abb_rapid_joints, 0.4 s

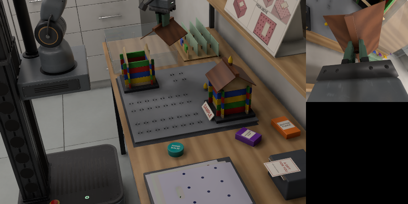R joints 9 18 96 0 66 -53, 511 -69 274, 1 0 -100, -69 72 -1, 14. Torso joints 471. Base. Camera 224 -1614 890, 12 84 -53, 98 -18 -7
MoveAbsJ [8.9,17.8,95.6,0.4,65.9,-52.7], vmax, fine, tool0;
g_MoveTo 13.5;
Set_torso [471.2];
Set_base [0.0,0.0,0.0];

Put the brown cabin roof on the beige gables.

MoveAbsJ [10.1,3.7,117.9,0.3,57.9,-21.7], vmax, fine, tool0;
g_MoveTo 0.0;
Set_base [0.2,0.0,0.0];
